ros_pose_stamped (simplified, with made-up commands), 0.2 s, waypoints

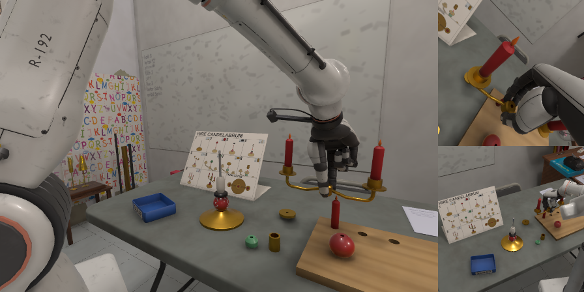R 689 -8 164, 2 -9 -100, 93 37 -1, 22, tips 22 43 176, 34 87 178, 9 86 178, -14 60 80, -31 60 72. Base. Camera 127 -311 378, 57 81 -16, 81 -58 -3
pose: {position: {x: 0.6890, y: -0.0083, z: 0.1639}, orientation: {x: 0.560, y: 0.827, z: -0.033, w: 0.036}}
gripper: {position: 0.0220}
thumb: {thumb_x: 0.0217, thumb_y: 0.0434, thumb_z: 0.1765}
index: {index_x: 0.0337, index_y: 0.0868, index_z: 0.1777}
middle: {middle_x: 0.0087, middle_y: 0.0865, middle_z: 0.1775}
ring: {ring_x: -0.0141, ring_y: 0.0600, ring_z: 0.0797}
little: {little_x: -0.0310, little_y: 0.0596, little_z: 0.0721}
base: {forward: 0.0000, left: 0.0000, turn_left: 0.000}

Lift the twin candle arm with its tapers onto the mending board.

pose: {position: {x: 0.7080, y: -0.0461, z: 0.1299}, orientation: {x: 0.556, y: 0.829, z: -0.032, w: 0.040}}
gripper: {position: 0.0070}
thumb: {thumb_x: 0.0234, thumb_y: 0.0642, thumb_z: 0.1705}
index: {index_x: 0.0318, index_y: 0.0760, index_z: 0.1741}
middle: {middle_x: 0.0084, middle_y: 0.0767, middle_z: 0.1736}
ring: {ring_x: -0.0143, ring_y: 0.0604, ring_z: 0.0796}
little: {little_x: -0.0302, little_y: 0.0592, little_z: 0.0728}
base: {forward: 0.0000, left: -0.0001, turn_left: 0.000}
